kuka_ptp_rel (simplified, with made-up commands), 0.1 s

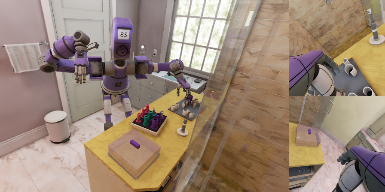R joints 157 67 -65 125 95 -110 63, 419 -251 289, 0 0 -100, 99 -14 0, 96, tips 15 -12 123, 21 106 124, 4 106 125, -13 107 122. L joints 126 95 -69 129 68 -88 65, 443 410 124, 0 0 -100, -84 -54 0, 41, tips 15 -19 124, 24 -75 125, 6 -75 125, -10 -40 66. Torso joints 219. Base. Camera 1283 -199 621, -83 31 -47, 30 95 8

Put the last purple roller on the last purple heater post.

R: PTP_REL {A1 0.08, A2 -0.05, A3 0.04, A4 -0.01, A5 0.06, A6 -0.07, A7 0.04}
L: PTP_REL {A1 2.10, A2 3.69, A3 -2.57, A4 -0.73, A5 0.37, A6 2.00, A7 -3.41}
L: GRIP(41.6)
